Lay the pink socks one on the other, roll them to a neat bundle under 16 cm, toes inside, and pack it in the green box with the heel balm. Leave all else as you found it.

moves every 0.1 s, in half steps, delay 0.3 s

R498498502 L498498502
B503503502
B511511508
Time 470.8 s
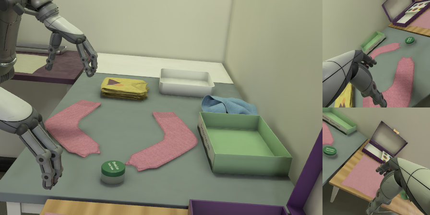C523 R451584368500600500600500490103t509490633i525612635m507613635r489613631e357584353 L441579493500600500400500510104t509510633i525388635m506387635r489387631e371594528

B521523516
B531534523
B537542528
B541546531
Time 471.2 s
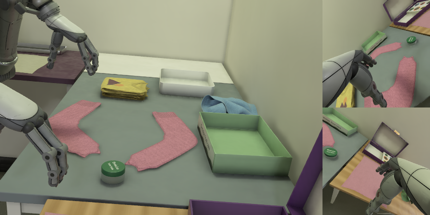C523 R454583372500600501600500491103t509490633i525612635m507613635r489613631e360584355 L442578496500600501400500508104t509510633i525388635m506387635r489387631e372594529

B540545531
B537541529
B530533524
B521523517
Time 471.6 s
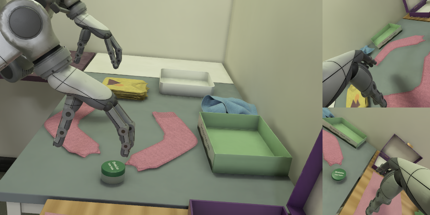C523 R478584400499600500600501500103t509490633i525612635m507613635r489613631e383584373 L457579523499600500400499500104t509510633i525388635m506387635r489387631e382594548

B510511508
hold
hold
hold
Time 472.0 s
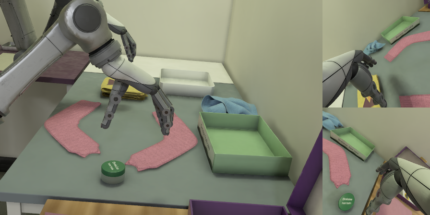C523 R494584421499600499600501506103t509490633i525612635m507613635r489613631e402584390 L465579542500600500400500494104t509510633i525388635m506387635r489387631e389594564

hold
hold
hold
hold
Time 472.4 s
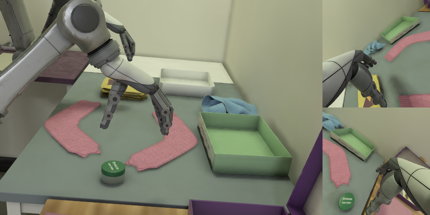C523 R493583419500600500600500506103t509490633i525612635m507613635r489613631e403584391 L464578541500600500400500494104t509510633i525388635m506387635r489387631e390594565

L496498499
hold
hold
R488502518500498500500t500502501i500498501m500497500r500497500 L494508499t500497501i500503501m500503500r500503500e492500509
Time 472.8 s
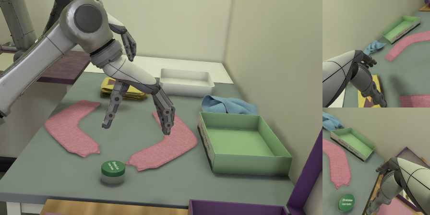C523 R493584420500600500600500506103t509490633i525612635m507613635r489613631e403584391 L465579541500600500400500494104t509510633i525388635m506387635r489387631e390594565

R475508534t501506501i500494501m500494500r500494500 L488516498500498500500t501494501i500506501m500506500r500506500e482500521
R465512546500496500500t501509500i500491500m500491500r500491500 L482524497500496500500t501491500i500509500m500509500r500509500e472500529
R461514552500494500500t502510500i500492499m500490500r500490500 L480528496500496500500t502490500i500510500m500510500r500510500e467502522
R459514555500494500500t502510500m500489500r500489500 L481530494498496500500t502491499i500509499m500511500r500511500e462504509
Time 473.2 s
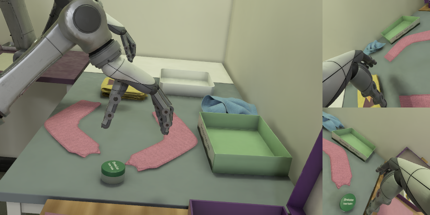C523 R492584422500600500600500507103t509491633i525610636m507611635r489611631e403584391 L464580541500600500400500494103t509509634i525389635m506389635r489389631e389594565

R460516558500494500500t502510500i500495499m500489500r500489500 L481530494498496500500t502491500i500509500m500511500r500511500
R461516556500494500500t502510500i500493500m500489500r500489500 L481530494500496500500t502490500i500510500m500511500r500511500
R459516555500494500500t502511500i500490500m500489500r500490500 L481530494500496500500t502489500i500511500m500511500r500510500
R461516554500494500500t502511500i500490500m500489500r500490500 L481530492500496500500t502489500i500511500m500511500r500510500
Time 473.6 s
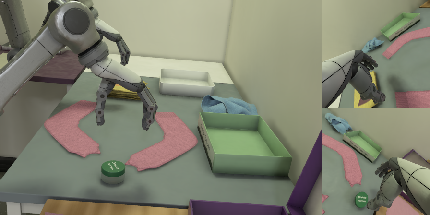C523 R485587433500600500600500510078t511504634i525600635m506598635r489598631e398588395 L461586540500600500400500491077t511496634i525403635m506402635r489402631e383595570

R461520552t502510500i500489500m500489500r500489500 L481530492500496500500t502489500i500511500m500511500r500511500
R464524550502496500500t501508500i500489500m500495500r500495500 L481530494500496500500i500505500m500505500r500505500
R464526550502496500500t500502500i500495500m500496500r500495500 L481530494500496500500t500498500i500505500m500504500r500505500
R467528546500496500500t500502500i500495500r500498500 L479530494500496498500t500498500
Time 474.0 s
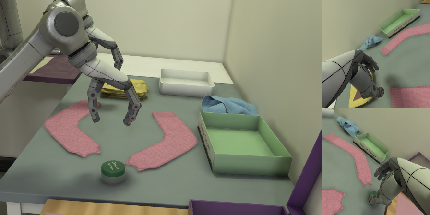C523 R477591444500600499599500514052t513518634i525588635m506584635r489585631e393591401 L457592538499600500401499488051t513483634i525416636m506416635r489415631e374596569

R467530545500496500500t500501500i500499500 L481530492500494498500t500499500
R470534541t500509498i500494499m500497499 L481530492t500491499i500506499m500503499
R470538541500496500500t500501500i500499500m500499500 L481530494500496500500t500499500i500500499m500501500
R470538539t500504500i500497500m500498500 L481530494498496500500i500499500
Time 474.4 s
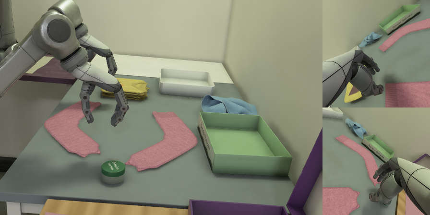C523 R470597453500600499599500516040t514522634i525579635m506578635r489579631e387593406 L453598537500600500401500485040t514478634i525422636m506422635r489422631e366596568

R472534537500498500500t499497501i500501500m500501500 L481528494498496500500
R481522525502498500500i500501500m500501500 L487518495m500499500
hold
hold
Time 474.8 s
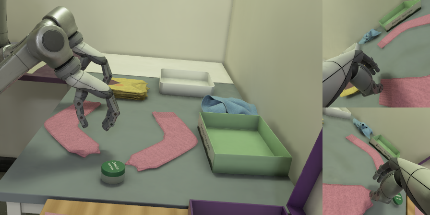C523 R464604462500600499598500518033t515527634i525576635m506576635r489579631e380595410 L450605536500600500402500482036t514475634i525423635m506423635r489422631e358596567

Rt500499500
hold
hold
hold
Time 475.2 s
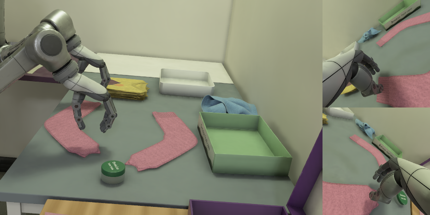C523 R463606464500600500598500519037t514524634i525578635m506577635r489579631e377595411 L449606535500600500402500481038t514476634i525423635m506422635r489422631e355595567

R496496499 L496498501
hold
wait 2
R498514498 L500514498e501500506
R501532494 L503530494502500500500e497498507
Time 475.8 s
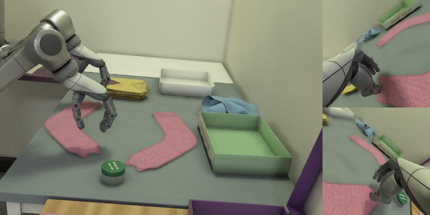C523 R463606464500600500598500519037t514524634i525578635m506577635r489578631e377595411 L449606536500600500402500481038t514476634i525423635m506422635r489422631e355595567

R502546492500502500500 L503544493
R500548492 L503546493
R499540494 L501540496
R498526498 L500526498
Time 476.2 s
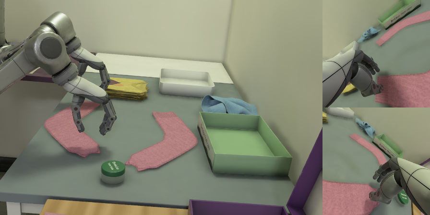C523 R463609463500600500598500519037t514524634i525578635m506577635r489579631e376595410 L449609535500600500402500481038t514476634i525423635m506422635r489422631e355595568

R500518500 L500518500
R498516500 L498516500
R498510500 L498510500
hold
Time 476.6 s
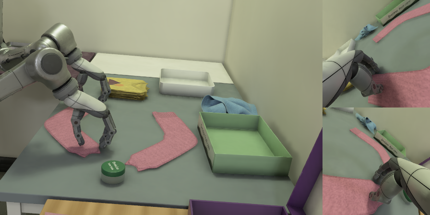C523 R463617462500600500598500518037t514524634i525578635m506578635r489578631e372595409 L450617534500600501402500481038t514476634i525423635m506422635r489422631e352595568

Lt500501501
hold
Rt500500501i500499500m500499500r500498500 Lt500500501i500502500m500501501r500502500
R496504499t501504500i500496500m500495500r500495500 L496504499t501496500i500505500m500504500r500505500
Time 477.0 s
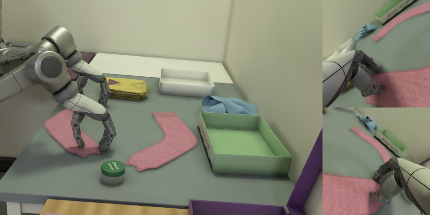C523 R463619462500600500598500518037t514524634i525578635m506578635r489578631e371595409 L450619534500600501402500481037t514476634i525423635m506422635r489422631e351594568

R494504499r500495500 L492504498t501495500m500505500
R494504499t501504500i500496500m500495500r500495500 L492504498t501495500i500505500m500505500r500505500
R494504499i500496500m500495500r500495500 L494504499t501496500i500505500m500504500r500505500
R494504501t500503500i500496500m500495500r500495500 L496504499t501496500i500505500m500504500r500505500
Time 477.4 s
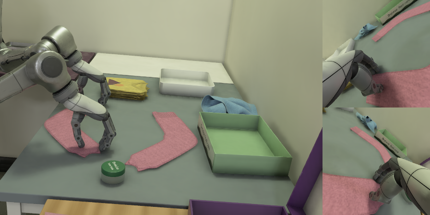C523 R463619462500600500598500518035t514525634i525576635m506576635r489576631e371595409 L450619534500600501402500481035t514475634i525425635m506424635r489424631e352594568

Rt500503500i500496500m500495500r500495500 L496504499t501496500i500505500m500504500r500505500
R496504501t500503500i500496500m500495500r500495500 L496504499t501496500i500505500m500504500r500505500
R494504499i500496500m500495500r500495500 L496504499t501496500i500505500m500504500r500505500
R494504499t500503500i500496500m500495500r500495500 L494504499t501496500i500505500m500504500r500505500
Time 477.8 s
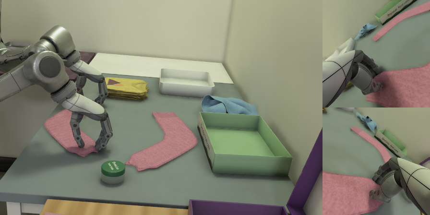C523 R462619462500600500598500518025t515529634i525571635m506569635r489570631e370595408 L449619534500600501402500481024t515470634i525431635m506430635r489431631e350594568

R494504499t500503501i500496500m500495500r500495500 Lt501496500i500505500m500504500r500505500
Rt500503501i500496500m500495500r500495500 L496504499t501496500i500506500m500504500r500505500
R496502501t500503500i500496500m500495500r500495500e499498494 L496502499t501496500i500506500m500504500r500505500
R496502501t501505500i500495500m500495500r500494500 L496502499t501496500i500506499m500504500r500505500
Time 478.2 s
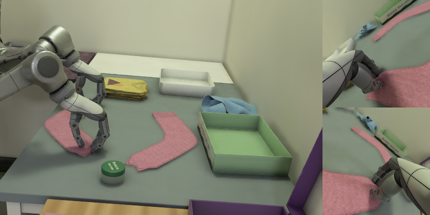C523 R461619462500600500598500518016t516532634i525566635m506563635r489563631e369595408 L448619534500600500402500481015t516467634i525437636m506435635r489437631e350594568

R496502499t501505500i500495500m500495500r500494500 L496500499t501496500i500506499m500504500r500505500
R494494499i500495500m500495500r500494500 L494494499t501495500i500505499m500504500r500506500
R494484499t501505500i500495500m500495500 L496484499t501495500m500505500
R500462498500502498500t501506500i500495500 L507462497500502498500t501494500m500505500
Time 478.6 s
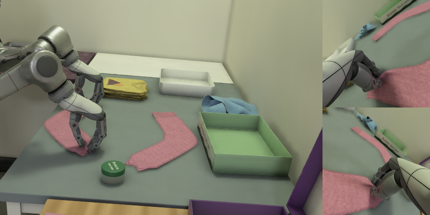C523 R460619462500600500598500518007t516536634i525561635m506557636r489557632e369594407 L447619534500600500402500481005t516463634i525444636m506440635r489443632e349594568

R511440496499504494500t501507500i500494499 L519440496501504494500t501497499m500506499e540506502
R523426494500508490500 L542426492500508488500t501490497i498505498m500503498
R534422492501512486500t502516495i498491497m500494497 L561422489501512484500t503478492i496511495m500506496
R540420492501514482500t503528489i496486494m499490494 L571420489501514484500t504467486i495517492m499508495
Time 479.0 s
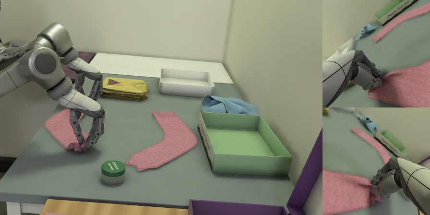C523 R460615461500600500598500518000t516538635i525556636m507553637r489551632e369594408 L447615533500600500402500482001t516462636i526446636m506444636r489449632e350594568

R540420492501512482500t505537483i494481491m499488493 L569420489501514484500t505464484i494519491m499511495
R539420489501512482500t505536483 L570420487501512482500t504465485
R534424490501512482500t505536483m498488493e552500514 L565424488501512482500t504465485e589494505
R522452494t504535484 L542450492500508488500t504466484e560494507
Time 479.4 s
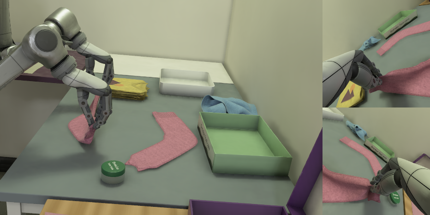C523 R467600460510600500599490510000t517539636i526553636m507554637r489551632e377595411 L459600532510600501401510489000t517461635i524446636m507444636r489449632e365596568

Rt504535484 Lt504466484i492518491m499511494
R498496500t504535484 L498496500t504466484
Rt504535484 Lt504466484
Rt504535484 Lt504467484
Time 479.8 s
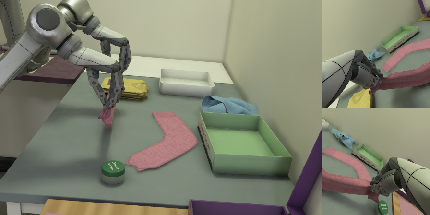C523 R475586458520598500598480503000t517541635i526553635m509554637r489551632e386596414 L472586529520598500402520497000t517459635i528447635m507444636r489449632e382595568

Rt504535484 Lt504467484
Rt504535484 Lt504467484
Rt504535484 Lt504467484
Rt504535484 Lt504467484
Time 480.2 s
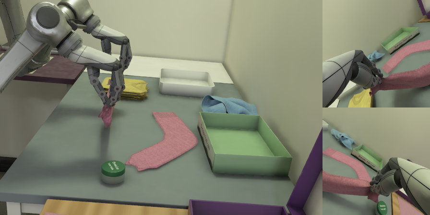C523 R475586458521598500598479503000t517540635i526553635m509554637r489551632e387595414 L472585529521598500402521497000t517459635i528447635m506444636r489449632e382595568

Rt504535484 Lt504467484
Rt504535484 Lt504467484
R500500500t504535484 L500500500t504467484
R519500496501504496500t504535484 L523500494501502496500t504467484
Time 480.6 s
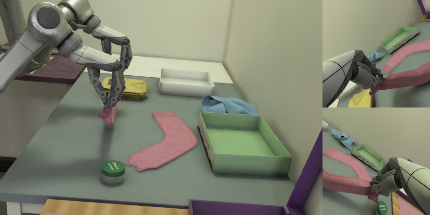C523 R475586458521598500598480503000t517540635i526553635m509554637r489551632e387595414 L473586529521598500402521497000t517459635i528447635m506444636r489449632e382595568

R545498490500506492500t504535484 L557498489499504494500t504467484
R570498485500508490500t504535484 L589498483500508490500t504467484
R585500480500508488500t504535484 L606500478498510487500t504467484
R590500479499510485500t504535484 L614500477499510485500t504467484e573480504
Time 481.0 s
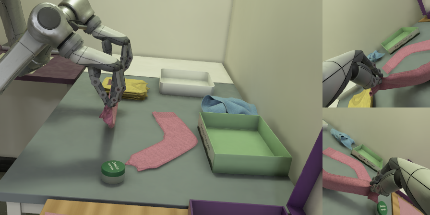C523 R476586458521598500598479502000t517540635i526553635m509554637r489551632e387595414 L474586529521598500402521498000t517459635i528447635m506444636r489449632e383595568

R590498479499510485500t504535484 L614498477499510485500t504467484
R590496479499510485500t504535484e548486495 L614496479499510484500t504467484
R590496479499510484500t504535484e548486495 L614496477497510483500t504467484
R590498479499510484500t504535484 L615498475497510485500t504467485
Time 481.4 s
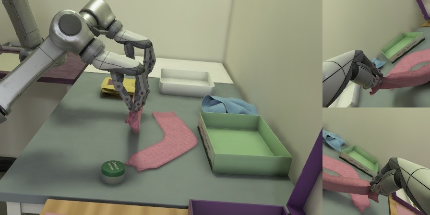C523 R493586454528596498596472497000t517541635i526553635m509554637r489551632e395594414 L495586525528596498404528503000t517458635i528447635m506445636r489449632e396592568

R592500479499510485500t504535484 L615498475499510485500t504467485
R591498481499510485500t504535484 L614498477499510484500t504467485
R587498480501508484500t504535484 L612498479499508484500t504467484i492519491e572458496
R560508487501506486500t504535484 L580508485498506487500t504467484e551468502
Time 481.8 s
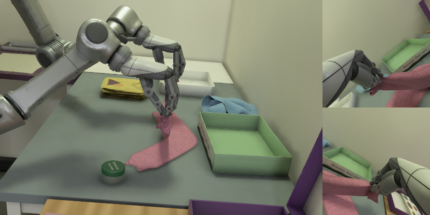C523 R512586449537593495592463490000t517541635i526553635m509554637r489551632e405591414 L519586520537593495408537510000t517458635i528446636m506445636r489449632e411587567

R526522493500506492500t504535484 L540520493498506491500t504468485
R487532502t504535484 L494534501t504468485
R460538507500502500500t504535484 L462540507500502500500t504468485
R445540510501500506500t504535484e458514498 L445540510501500506500t504468485
